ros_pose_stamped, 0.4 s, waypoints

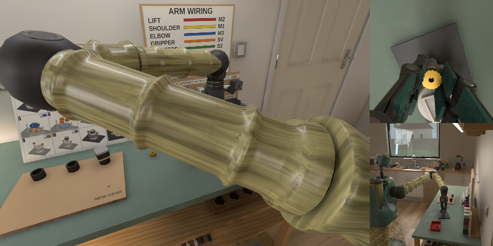R 112 -755 927, 1 0 -100, 21 98 0, 21. Camera 365 -162 1263, -20 -86 -47, -97 24 -3
pose: {position: {x: 0.1117, y: -0.7551, z: 0.9270}, orientation: {x: 0.106, y: 0.994, z: -0.001, w: 0.004}}
gripper: {position: 0.0209}

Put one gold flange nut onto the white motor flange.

pose: {position: {x: 0.1106, y: -0.7544, z: 0.9273}, orientation: {x: 0.511, y: 0.860, z: 0.000, w: -0.002}}
gripper: {position: 0.0145}
